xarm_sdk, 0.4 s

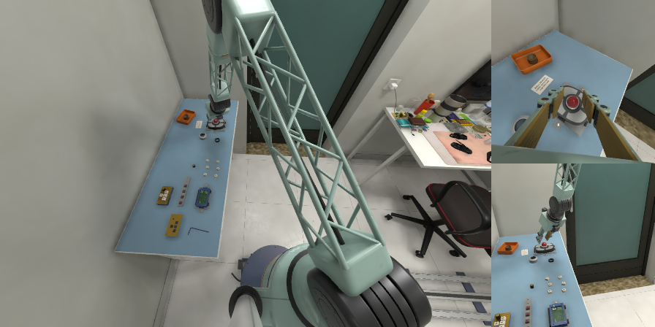R 944 478 88, 57 30 -77, 47 -88 1, 50. Camera 51 213 845, 56 3 -83, 5 -100 0
arm.set_servo_cartesian([944.2, 478.3, 88.4, 179.4, -39.9, 28.6])
arm.set_gripper_position(241)

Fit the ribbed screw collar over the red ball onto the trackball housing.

arm.set_servo_cartesian([904.9, 503.4, 99.2, 176.6, -25.2, 38.4])
arm.set_gripper_position(337)
